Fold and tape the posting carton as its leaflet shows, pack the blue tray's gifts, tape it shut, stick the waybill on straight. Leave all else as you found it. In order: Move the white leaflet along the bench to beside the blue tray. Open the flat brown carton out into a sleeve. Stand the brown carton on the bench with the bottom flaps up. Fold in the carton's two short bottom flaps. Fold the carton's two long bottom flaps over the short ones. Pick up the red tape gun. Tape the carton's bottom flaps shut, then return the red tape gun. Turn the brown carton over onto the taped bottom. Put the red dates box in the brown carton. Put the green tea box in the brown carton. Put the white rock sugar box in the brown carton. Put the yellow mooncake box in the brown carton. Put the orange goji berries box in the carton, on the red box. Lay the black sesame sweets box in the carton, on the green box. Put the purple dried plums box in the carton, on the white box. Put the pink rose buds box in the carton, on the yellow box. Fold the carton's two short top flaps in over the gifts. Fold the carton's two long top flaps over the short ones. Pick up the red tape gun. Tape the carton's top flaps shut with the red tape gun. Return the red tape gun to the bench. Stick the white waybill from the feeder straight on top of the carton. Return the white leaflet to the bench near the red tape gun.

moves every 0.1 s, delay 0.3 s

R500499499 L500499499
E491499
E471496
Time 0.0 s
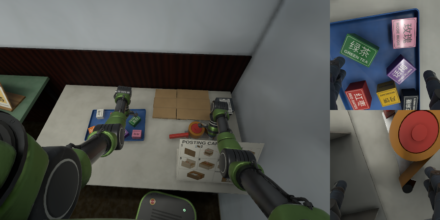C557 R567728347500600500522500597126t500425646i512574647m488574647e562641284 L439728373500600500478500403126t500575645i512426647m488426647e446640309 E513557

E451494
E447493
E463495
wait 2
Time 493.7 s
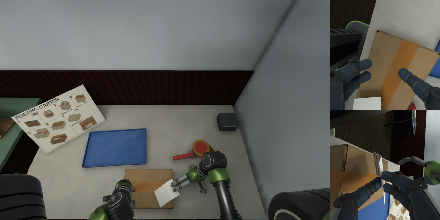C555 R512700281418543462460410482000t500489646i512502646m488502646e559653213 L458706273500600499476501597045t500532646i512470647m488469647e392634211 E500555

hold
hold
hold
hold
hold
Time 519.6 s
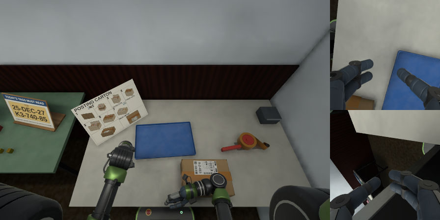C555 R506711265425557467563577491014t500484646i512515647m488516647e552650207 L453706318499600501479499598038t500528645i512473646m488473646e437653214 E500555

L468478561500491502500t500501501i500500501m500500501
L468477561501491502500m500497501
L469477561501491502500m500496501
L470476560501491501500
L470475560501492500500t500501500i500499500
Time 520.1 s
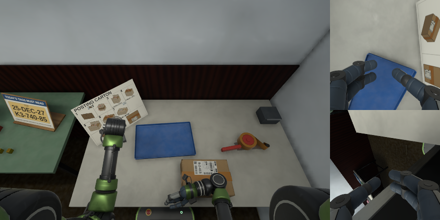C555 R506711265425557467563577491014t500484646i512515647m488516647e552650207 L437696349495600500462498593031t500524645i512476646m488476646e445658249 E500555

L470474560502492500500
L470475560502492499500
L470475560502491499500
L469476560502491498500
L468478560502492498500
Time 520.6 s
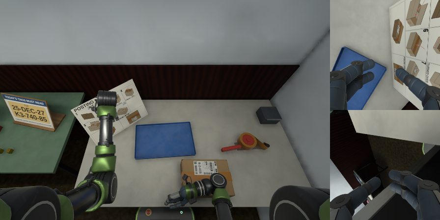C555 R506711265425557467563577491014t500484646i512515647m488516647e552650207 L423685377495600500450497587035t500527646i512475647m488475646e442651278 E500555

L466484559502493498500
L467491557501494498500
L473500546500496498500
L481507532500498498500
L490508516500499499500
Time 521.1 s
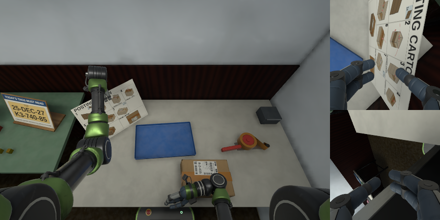C555 R506711265425557467563577491014t500484646i512515647m488516647e552650206 L410678401498600501441498581035t500527646i512475647m488475646e436639300 E500555

hold
hold
hold
L501499499
L501501499
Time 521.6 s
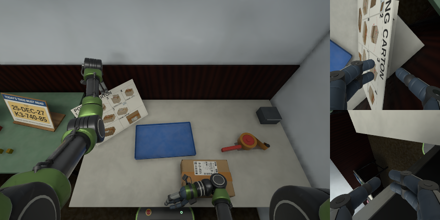C555 R506711265425557467563577491014t500484646i512515647m488516647e552650206 L404680413500600500438500579035t500527646i512475647m488475646e431625314 E500555

L502510500
L502520499500501500500
L502527499
L501528498
L501519498
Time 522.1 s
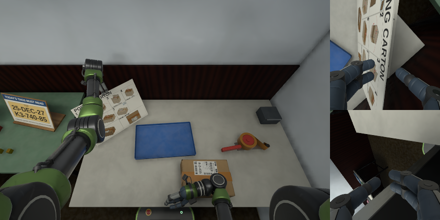C555 R506711265425557467563577491014t500484646i512515647m488516647e552650206 L404682413500600500438500579035t500527646i512475647m488475646e431625314 E500555

L501509499
hold
hold
hold
hold
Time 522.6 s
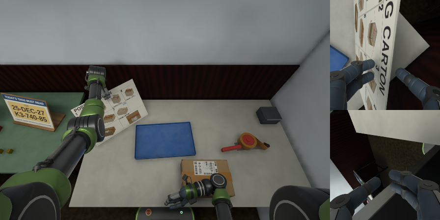C555 R506711265425557467563577491014t500484646i512515647m488516647e552650206 L404691413500600500439500579035t500527646i512475647m488475646e431624314 E500555

hold
L500498498
hold
L500498498
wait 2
Lt500494500i500505500m500505500
hold
Lt500494500i500505500
Lt500494500i500506500m500505500
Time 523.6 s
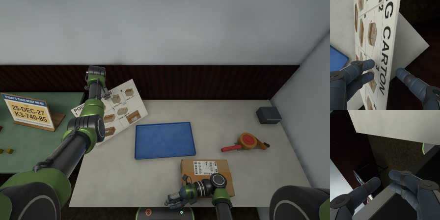C555 R506711265425557467563577491014t500484646i512515647m488516647e552650206 L404691413500600500439500579035t500527646i512475647m488475646e431625314 E500555

Lt500494500i500505500m500505500
Lt500494500i500506500m500505500
Lt500494500i500506500m500505500
Lt500494500i500506500m500505500
Lt500494500i500506500m500505500
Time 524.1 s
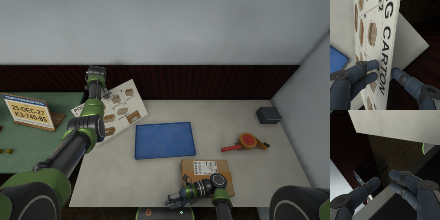C555 R506711265425557467563577491014t500484646i512515647m488516647e552650206 L404691413500600500439500579017t500517646i512483647m488482646e431625314 E500555

Lt500494500i500501500m500505500
Lt500495500m500505500
Lt500497498i500505498m500502499
Lt500492495i500510496m500506497
Lt500487493i500514495m500510495
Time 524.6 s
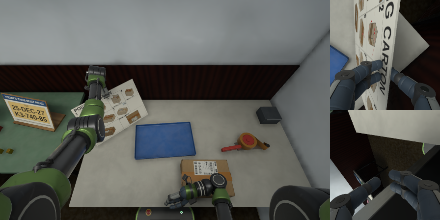C555 R506711265425557467563577491014t500484646i512515647m488516647e552650206 L404691413500600500439500579004t500509646i512488648m488488647e431625314 E500555

Lt500485492m500511495
Lt500486493i500512495m500510496
L504495494499500499500
L510490486498500498500
L516486478496500497500
L520485473495500496500
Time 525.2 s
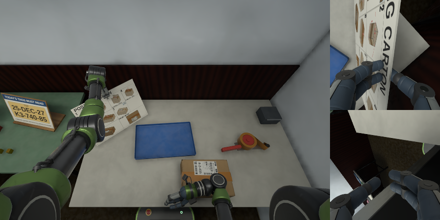C555 R506711265425557467563577491014t500484646i512515647m488516647e552650206 L405691412500600499439501579001t500508645i512490647m488490646e431625314 E500555

L522485471494500495500
L522486470493500495500
L521484472494500495500
L518480476495500496500
L513472483496500497500
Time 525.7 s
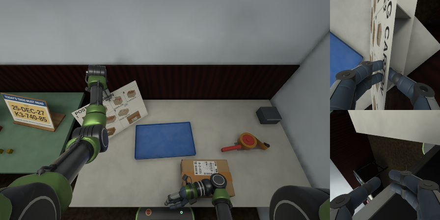C555 R506711265425557467563577491014t500484646i512515647m488516647e552650206 L413685401506599492439510579000t500506644i512490646m488490646e434633307 E500555

L508463490
L504458495t500490495i500512495m500511495
L502455498
L501454499
L500454499
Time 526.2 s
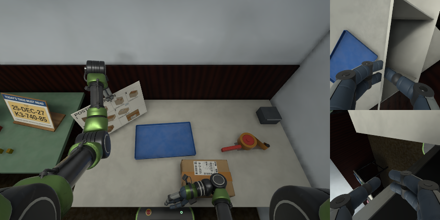C555 R506711265425557467563577491014t500484646i512515647m488516647e552650206 L418675394510599487439516578000t500505644i512490646m488490646e436635304 E500555

L500454499
L500454499
L501462499
L501477499
hold
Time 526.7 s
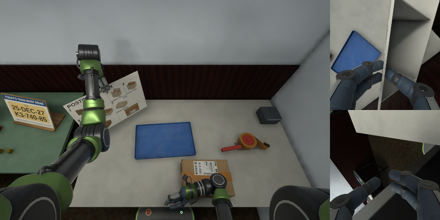C555 R506711265425557467563577491014t500484646i512515647m488516647e552650206 L418653394510599487439517578000t500505644i512491646m488490646e435630310 E500555

hold
hold
hold
B498495500
B494486500
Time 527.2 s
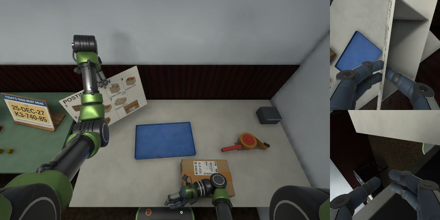C555 R506711265425557467563577491014t500484646i512515647m488516647e552650206 L418647394510599486439517578000t500505644i512491646m488490646e435628312 E500555

Lt500491496m500511495 B489476500
B485467500
B482459500
B479452500
B477446500
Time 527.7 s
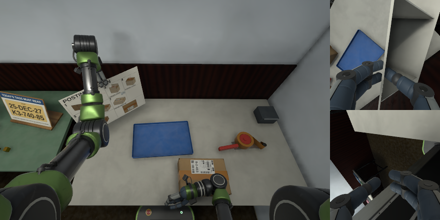C555 R507711264425558467563577491014t500484646i512515647m488516647e554650205 L420648394511598486440517578000t500506644i512491646m488490646e437628310 E500555

B475442500
B474440500
B473439500
B473439500
B474441500
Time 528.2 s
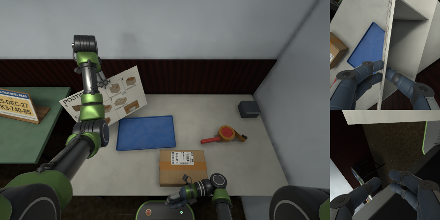C555 R506711265425557467563577491014t500484646i512515647m488516647e549650207 L419648394511599486440517578000t500506644i512491646m488490646e432628313 E500555

B476445500
B479450500
B481457500
L497500500 B485465500
B489474500
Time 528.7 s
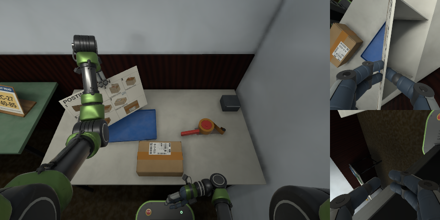C555 R505711265425557467563577491014t500484646i512515647m488516647e551650207 L418647395510599487439517578000t500506644i512491646m488490646e434628312 E500555

B493483500
hold
hold
hold
hold
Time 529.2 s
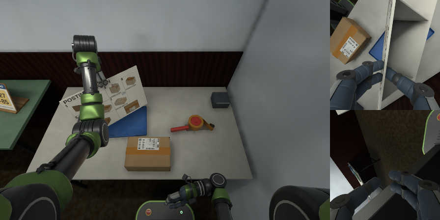C555 R505711265425557467563577491014t500484646i512515647m488516647e551650207 L418647395510599487439517578000t500506644i512491646m488490646e433628312 E500555

Lm500512494
hold
hold
hold
hold
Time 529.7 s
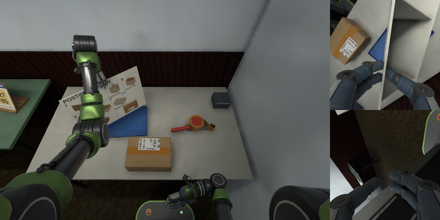C555 R506711265425557467563577491014t500484646i512515647m488516647e552650206 L418648394511599487440517578000t500506644i512491646m488491646e435628311 E500555

hold
L517499491500502500500
L535498483500504500500
L549498477500506500500
L551498476500506500500
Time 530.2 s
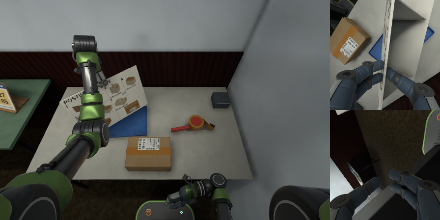C555 R506711265425557467563577491014t500484646i512515647m488516647e552650206 L419648394510599486440517578000t500506644i512491646m488491645e435628311 E500555

L551499476500506500500
L550499477500506500500
L549499478500506500500
L549499477499506499500
L549499477499506499500m500510496
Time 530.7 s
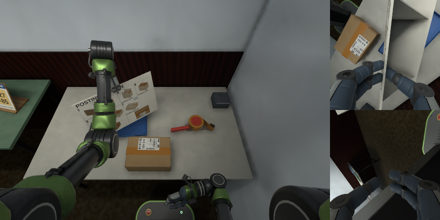C555 R505711265425557467563577491014t500484646i512515647m488516647e552650206 L441648384509599486447516583000t500506644i512491646m488491645e445636304 E500555

L550499477499506500500
L550498477500506500500
L550498477500506500500
L549498477500506500500
L549498477500506499500
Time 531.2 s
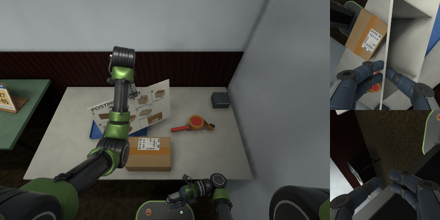C555 R506711265425557467563577491014t500484646i512515647m488516647e552650206 L461648375508599485454517587000t500507644i512492646m488491645e453639299 E500555

L549499477499506499500
L549499477500506500500
L549499477500506500500
L549499477500506500500
L549498478500506499500
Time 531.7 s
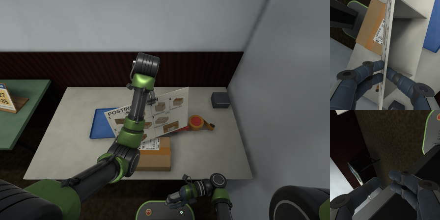C555 R505711265425557467563577491014t500484646i512515647m488516647e552650206 L486648365506599484464517592000t500507644i512492646m488491645e464642293 E500555

L549498478500506499500
L549498477500506499500
L548498477499506500500
L548498477500506500500
L548499478500506500500
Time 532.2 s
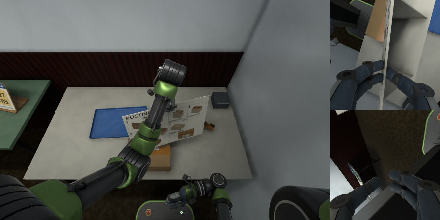C555 R505711265425557467563577491014t500484646i512515647m488516647e552650207 L506648356505599484472517594000t500507644i512491646m488491645e471642289 E500555

L549499477500506499500
L549498477500506499500
L549498477500506500500
L548498478500506500500
L548498478500506500500
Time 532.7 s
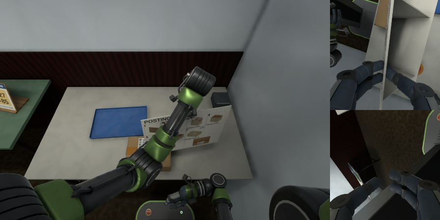C555 R505711265425557467563577491014t500484646i512515647m488516647e551650207 L530648345503599483482517597000t500507644i512492646m488491645e483639285 E500555

L548499478500506499500
L549499477500506499500
L548498477500506499500
L548498478500506499500
L546499479500505499500
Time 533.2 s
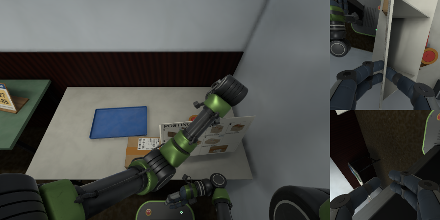C555 R505711265425557467563577491014t500484646i512515647m488516647e551650207 L550648337501598483490517598000t500507644i512492646m488491645e492635283 E500555

L541504481500505499500
L533510484500504500500
L522518489
L513525492
L505530496501501499500
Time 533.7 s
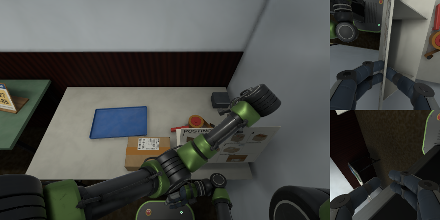C555 R505711265425557467563577491014t500484646i512515647m488516647e551650207 L572650327500598482499518598000t500507644i512492646m488491645e504627280 E500555

L501534498
L499535499
L499536499
L499536499
L499535498
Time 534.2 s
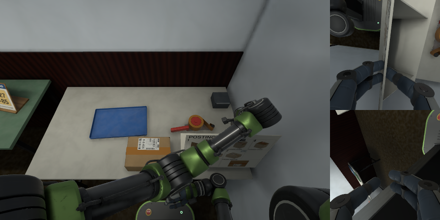C555 R505711265425557467563577491014t500484646i512515647m488516647e551650207 L576664326499599483501517599000t500507644i512492646m488491645e504629277 E500555

L498532498
L498526500
L498520504
L499514509502500500500
L499509516504500500500
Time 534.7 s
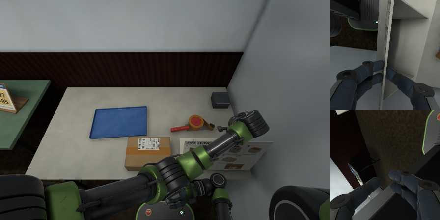C555 R505711265425557467563577491014t500484646i512515647m488516647e551650207 L576680326500599483501517599000t500507644i512492646m488492645e501631276 E500555

L499506521505500500500
L499506524506500499500
L499508525506500499500
L499509525506500500500
L499509523506500500500
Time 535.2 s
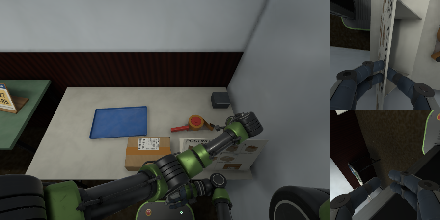C555 R505711265425557467563577491014t500484646i512515647m488516647e551650207 L576684332499599487501513599000t500507645i512492646m488492645e502630278 E500555

L499509521506500500500
L499509519506500500500m500508496
L498509517505500500500
L498508514504500500500
L498505509
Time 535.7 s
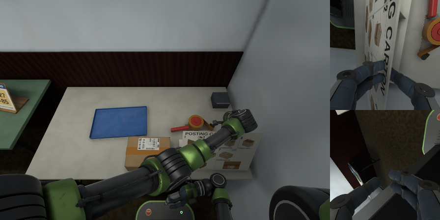C555 R505711265425557467563577491014t500484646i512515647m488516647e551650207 L576689344500600496501504600000t500509645i512492646m488492645e504626282 E500555

L499502504502500499500
Lt500486493i500509496m500507497
hold
hold
Lt500489495i500507497m500505498
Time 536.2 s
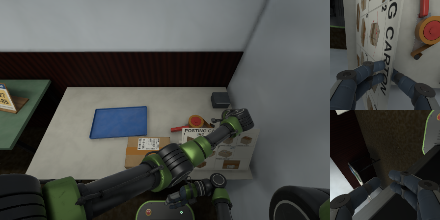C555 R505711265425557467563577491014t500484646i512515647m488516647e551650207 L576691349500600499501501600000t500509646i512492646m488492644e505624284 E500555

L499501499t500496498i500503499m500502499
Lt500501500i500499500m500499500
L499500499t500502500i500498500m500498500
L499499499t500503500i500497500m500497500
L499497499t500504500i500496500m500496500
L498487499t500513500i500486501m500485502
L498477498t500514500i500486501m500485502
L499470497m500490502
L499469494
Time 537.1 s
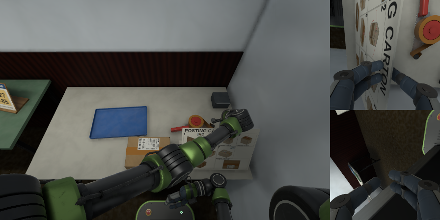C555 R505711265425557467563577491014t500484646i512515647m488516647e551650207 L576691349500600500501500600009t500514646i512488646m488488644e504624284 E500555

L499470488m500498500
L499471482
L499473475
L499474469
L499475465
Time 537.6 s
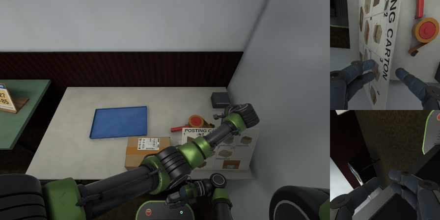C555 R505711265425557467563577491014t500484646i512515647m488516647e551650207 L576680347501600500501500600034t500527646i512475647m488475647e503626282 E500555

L499476464
L499484475
L499492487
hold
hold
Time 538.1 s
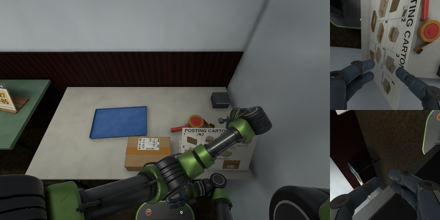C555 R505711265425557467563577491014t500484646i512515647m488516647e551650207 L576668334501600501501499600035t500527646i512475647m488474646e502631276 E500555

hold
hold
hold
hold
L498499499
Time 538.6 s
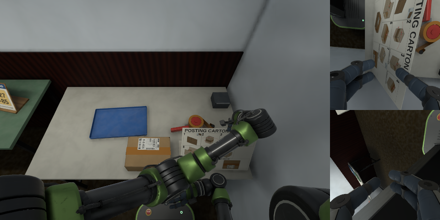C555 R505711265425557467563577491014t500484646i512515647m488516647e551650207 L576666331500600500501500600035t500527646i512475647m488474646e502632274 E500555

hold
hold
hold
hold
hold
